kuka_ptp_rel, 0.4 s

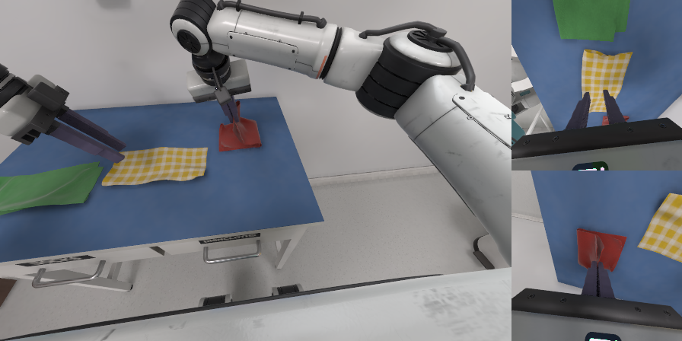R joints 96 1 -86 68 69 -95 63, 592 2 843, 39 -14 -91, 0 99 -16, 3. L joints 101 67 -91 96 114 -82 -48, 479 285 850, 9 -41 -91, 97 22 0, 32. Torso joints 186. Base. Head -7 52. Camera 145 -9 1148, 62 -7 -78, -12 -99 0

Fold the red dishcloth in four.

R: PTP_REL {A1 -1.89, A2 -8.41, A3 -3.30, A4 -8.69, A5 -2.47, A6 -0.23, A7 -1.37}
R: GRIP(3.3)
L: PTP_REL {A1 0.02, A2 -0.03, A3 0.00, A4 0.03, A5 -0.02, A6 -0.01, A7 0.06}
